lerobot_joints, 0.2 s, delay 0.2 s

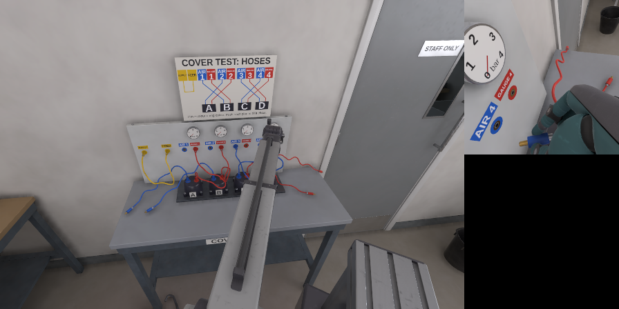R joints 80 96 202 2 -61 85, 230 -799 1088, 69 -29 -67, -70 -53 -48, 0, tips 11 38 122, 21 59 122, 7 32 70, -8 29 64, -17 29 64. Torso joints 699. Base. Head -64 35. Camera -10 89 1696, 35 -74 -58, -90 -43 0
{"j1.pos": 79.9, "j2.pos": 95.8, "j3.pos": 201.8, "j4.pos": 1.8, "j5.pos": -61.2, "j6.pos": 85.1, "grip.pos": 0, "thumb_x.pos": 11.2, "thumb_y.pos": 38.5, "thumb_z.pos": 121.8, "index_x.pos": 20.8, "index_y.pos": 58.6, "index_z.pos": 121.8, "middle_x.pos": 7.0, "middle_y.pos": 32.2, "middle_z.pos": 70.2, "ring_x.pos": -7.5, "ring_y.pos": 28.9, "ring_z.pos": 64.0, "little_x.pos": -17.2, "little_y.pos": 29.0, "little_z.pos": 64.0, "t1.pos": 698.8, "forward.pos": 0.0, "left.pos": 0.0, "turn_left.pos": 0.0, "pan.pos": -64.3, "tilt.pos": 35.2}

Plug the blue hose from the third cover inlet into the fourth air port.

{"j1.pos": 78.6, "j2.pos": 94.6, "j3.pos": 221.2, "j4.pos": -1.2, "j5.pos": -60.7, "j6.pos": 91.3, "grip.pos": 1, "thumb_x.pos": 17.4, "thumb_y.pos": 59.0, "thumb_z.pos": 112.9, "index_x.pos": 19.4, "index_y.pos": 41.3, "index_z.pos": 115.5, "middle_x.pos": 7.0, "middle_y.pos": 32.4, "middle_z.pos": 70.8, "ring_x.pos": -8.2, "ring_y.pos": 28.7, "ring_z.pos": 62.9, "little_x.pos": -15.4, "little_y.pos": 29.5, "little_z.pos": 64.6, "t1.pos": 698.8, "forward.pos": 0.1, "left.pos": 0.0, "turn_left.pos": 0.0, "pan.pos": -64.3, "tilt.pos": 35.2}
